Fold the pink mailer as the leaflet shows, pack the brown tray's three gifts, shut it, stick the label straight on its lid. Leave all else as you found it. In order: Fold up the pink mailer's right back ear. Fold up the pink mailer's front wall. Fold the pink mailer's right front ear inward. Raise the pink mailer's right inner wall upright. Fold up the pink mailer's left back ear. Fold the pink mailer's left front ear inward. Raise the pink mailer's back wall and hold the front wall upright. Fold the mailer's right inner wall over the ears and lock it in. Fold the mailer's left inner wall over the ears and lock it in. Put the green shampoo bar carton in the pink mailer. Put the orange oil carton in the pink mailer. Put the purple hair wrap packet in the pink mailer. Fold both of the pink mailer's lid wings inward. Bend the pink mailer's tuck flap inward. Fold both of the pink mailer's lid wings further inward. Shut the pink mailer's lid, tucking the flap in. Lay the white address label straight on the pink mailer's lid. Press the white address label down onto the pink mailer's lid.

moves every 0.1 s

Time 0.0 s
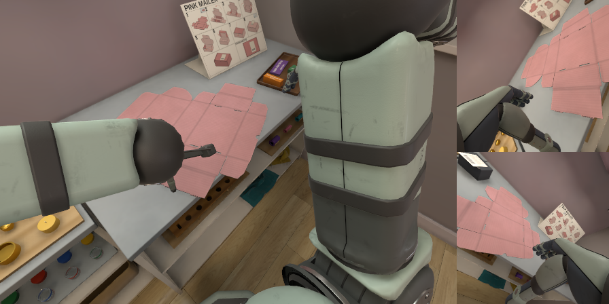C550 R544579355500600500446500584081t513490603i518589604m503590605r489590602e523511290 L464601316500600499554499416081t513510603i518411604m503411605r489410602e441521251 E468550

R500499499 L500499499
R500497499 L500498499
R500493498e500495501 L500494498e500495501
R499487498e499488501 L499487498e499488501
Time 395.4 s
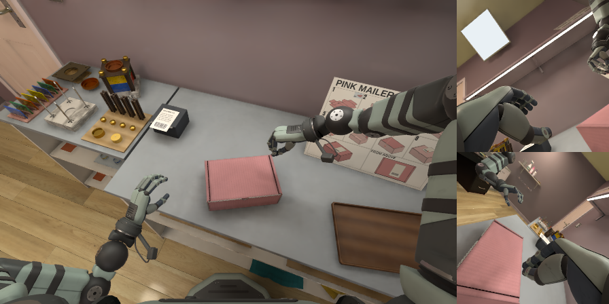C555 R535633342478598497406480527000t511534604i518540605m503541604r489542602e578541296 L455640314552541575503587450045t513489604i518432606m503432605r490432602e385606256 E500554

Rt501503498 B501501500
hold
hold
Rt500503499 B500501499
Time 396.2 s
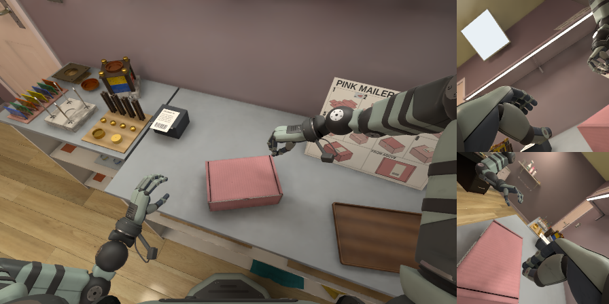C555 R535632342478598497406480527000t511533603i518540605m503541604r489542602e577541297 L455640314552541575503587450045t513489604i518432606m503432605r490432602e385606256 E500554

B503505497
B504506497
B504507496
B505507496
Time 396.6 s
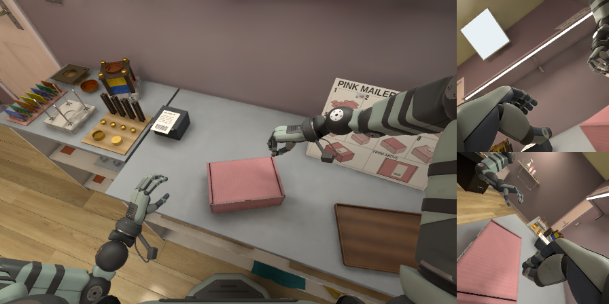C555 R535632342478598497406480527000t511533603i518540605m503541604r489542602e578541296 L455640314552541575503587450045t513489604i518432606m503432605r490432602e385606256 E500554

B505508496
Rt501504499 B505508496
B505509495
B506509495
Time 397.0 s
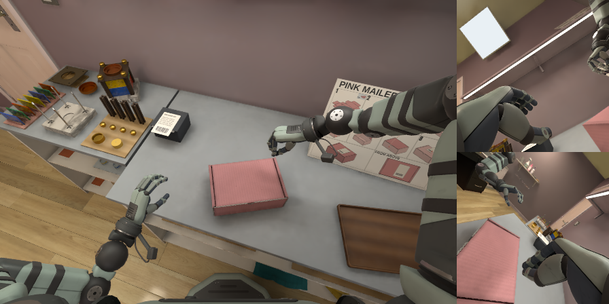C555 R535632342478598497406480527000t511533604i518540605m503541604r489542602e578541296 L455640314552541575504587450045t513489604i518432606m503432605r490432602e385606256 E500554

B506509495
B505509495
B505509495
B505509496
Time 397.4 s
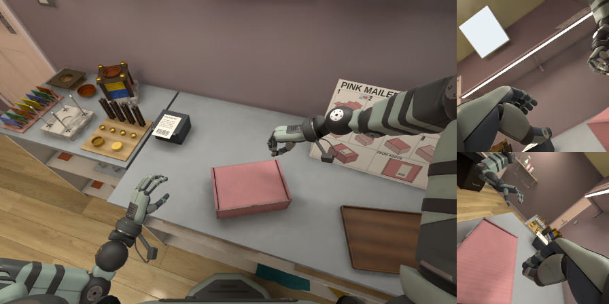C555 R535633342478598497406480527000t511533604i518540605m503541604r489542602e578541296 L455640314552541575504587450045t513489604i518432606m503432605r490432602e385606256 E500554

B505508496
B505508496
B505507496
B504507497
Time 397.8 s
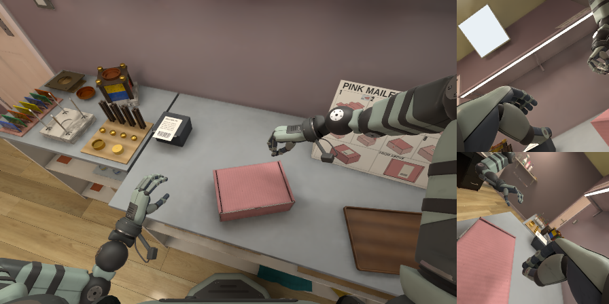C555 R535632342478598497406480527000t511533604i518540605m503541604r489542602e578541296 L455640314552541575504587450045t513489604i518432606m503432605r490432602e385606256 E500554

B504506497
B503505497
B503504498
B502503499
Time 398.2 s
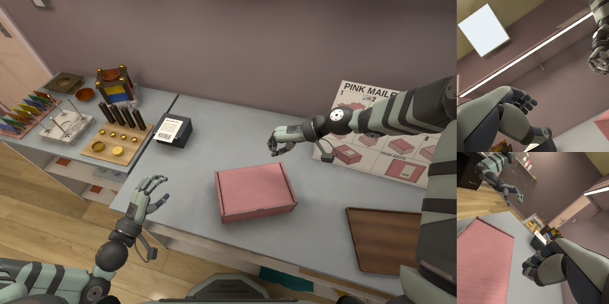C555 R535632342478598497406480527000t511534604i518540605m503541604r489542602e578541296 L455640314552541575504587450045t513489604i518432606m503432605r490432602e386606256 E500554

B501502499
hold
hold
hold
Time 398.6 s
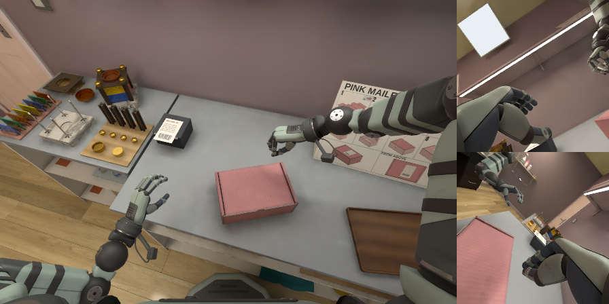C555 R535632342478598497406480527000t511534604i518541605m503541604r489542602e578541296 L455640314552541575504587450045t513489604i518432606m503432605r490432602e385606256 E500554

Lt500501500i500498500
Lt500506501i500492501m501496501r500508498
Lt500514500i501484500m501488501r501526486
Lt500518499i502484499m502482500r501533469
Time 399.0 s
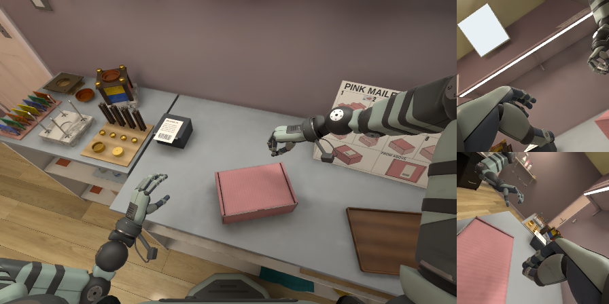C555 R535632342478598497406480527000t511534604i518541605m503541604r489542602e578541296 L455640314552541575504587450063t513498605i518421606m504424606r490449595e385606256 E500554

Lt500515498i502487498m502483499r502525460
Lr501510467
Lt500504499r501502485
Li500499500r500501495
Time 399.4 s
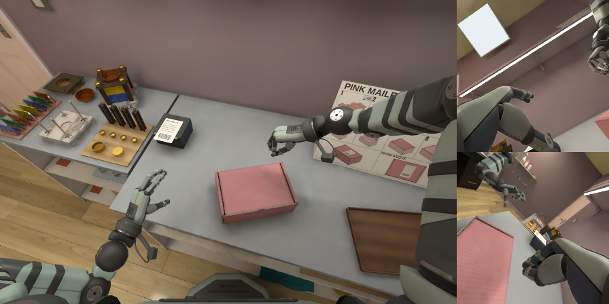C555 R535632342478598497406480527000t512534603i518541605m503541604r489542602e578541296 L455640314552541575504587450081t513511603i520411604m506411605r492467558e385606256 E500554

Lr500500498
Lt500495501i500501500m500501500
L498500503t500491501i500504501m500505500
L495500510500502501500t500489501i500506500m500508500e497496497
L491501520500503501500t500489500i500507499m500511500e494493494
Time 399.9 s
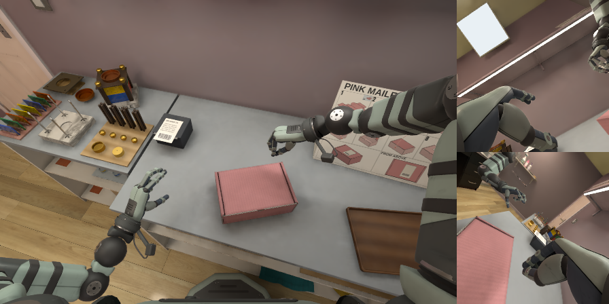C555 R535632342478598497406480527000t512534603i518541605m503541604r489542602e578541296 L453641317553541574502587450071t513501604i520418606m505417605r492466556e385605256 E500554

Rt501504499 L486501530500505501500t500489500i500507499m500511500e495491497
Ri500499499 L482502538500506502500t500489500i500508499m500511500e497489505
L479502542500506502500t500488500i500509500m500511500e501492512
L479502544500506502500t500488500i500511500m500511500
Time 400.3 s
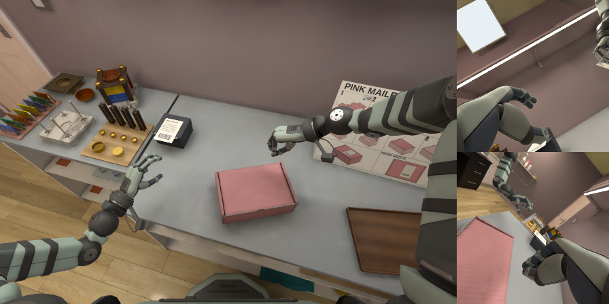C555 R535632342478598497406480527000t512534604i518540605m503541604r489542602e578541296 L446642334559542569496587450046t513488604i520429605m505430605r492466556e384602257 E500554

Rt501504499 L479501545500506502500t500489500i500511500m500512500
L480501544501506502500t500497500i500511500m500510500
Ri500501500 L480502544501507502500t500498500i500505500m500505500
Rt501504499 L481502542500506502500t500498500i500504500m500503500
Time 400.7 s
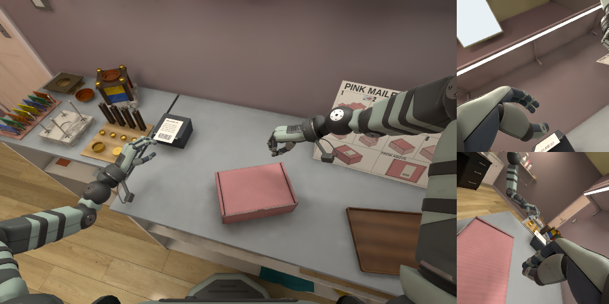C555 R535632342478598497406480527000t511534604i518540605m503541604r489542602e578541296 L437643353564543563488587452029t513481605i520440605m505441605r492466556e388603265 E500554

L482501539500505502500i500501500r500500499
L486501529500504502500t500501500i500499500m500500501
L490501519500503502500t500499500i500502500m500501500
L494500510t501491498i500505499m500504499r500500499
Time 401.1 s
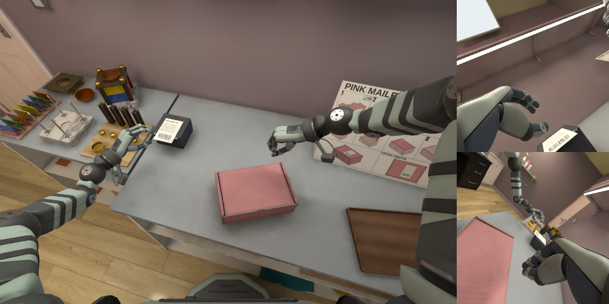C555 R535632341478598497406480527000t511534604i518540605m503541604r489542602e578541296 L431644364567545559483587453026t513480605i520441605m505442605r492466555e396608273 E500554

Lt500499500i500499500m500501500
L500499499i500500501r500500501
Li500499501r500500501
Rt501503499
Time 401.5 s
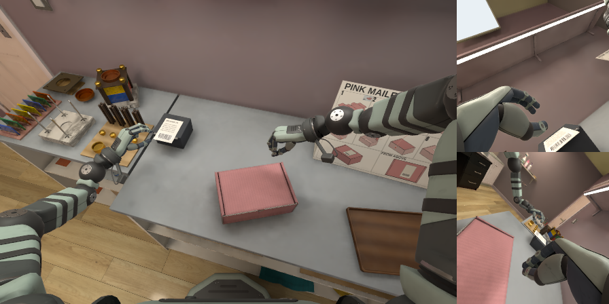C555 R535632341478598497406480527000t511534604i518540605m503541604r489542602e578541296 L431644365567545559484587453024t513479604i520442606m505443605r492466555e397609274 E500554

L502503500500499500500
Ri500501500 L503508502500498500500
L505514504500497500500
L505521507500496500500
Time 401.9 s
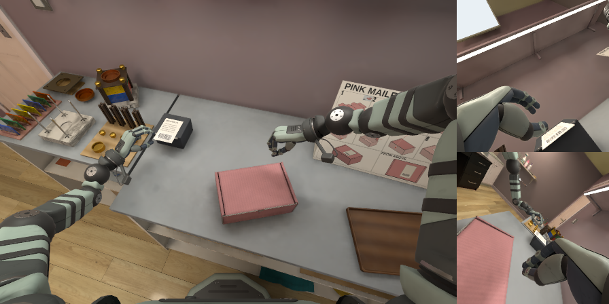C555 R535632341478598497406480527000t511533604i518540605m503541604r489542602e578541296 L432649367565545561485586452025t513479605i520442606m505442605r492466556e400612275 E500554

L507523508500496500500
L508521509500497500500
L508515509500498500500
L509511509
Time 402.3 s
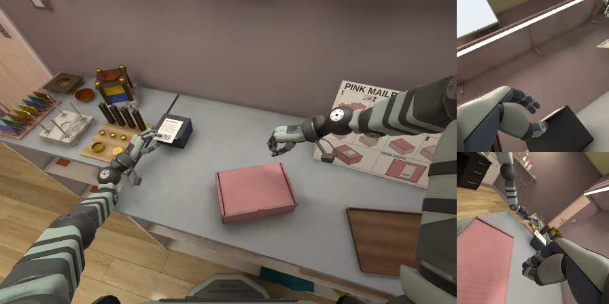C555 R535632341478598497406480527000t511533604i518540605m503541604r489542602e578541296 L435658371563545564487587452025t513479605i520442606m505442605r492466556e415623277 E500554

Rt500503499 L509505509
L510501509
L508499507
L506498505
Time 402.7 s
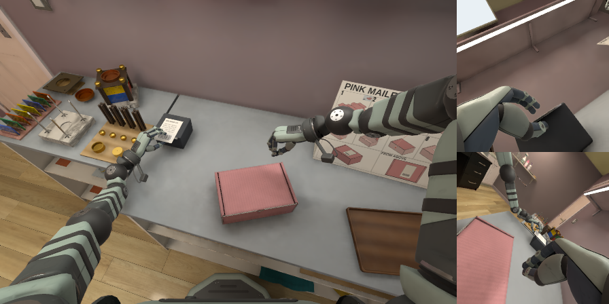C555 R535632341478598497406480527000t511533604i518540605m503541604r489542602e578541296 L438659375563545564487587452025t513479605i520442606m505442605r492466556e422625281 E500554

Rt501503499
hold
L500498499
hold
